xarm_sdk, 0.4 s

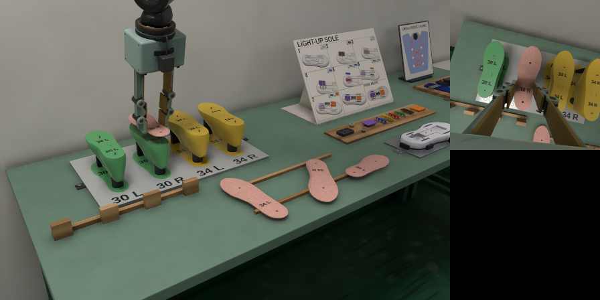R 634 -838 154, 0 -23 -97, -100 -9 2, 49. Camera 1027 97 570, -49 -75 -45, -83 55 0
arm.set_servo_cartesian([634.1, -838.2, 154.4, 178.9, -13.2, -84.6])
arm.set_gripper_position(237)

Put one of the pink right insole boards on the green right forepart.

arm.set_servo_cartesian([636.4, -839.8, 144.9, 179.9, -14.0, -87.2])
arm.set_gripper_position(196)
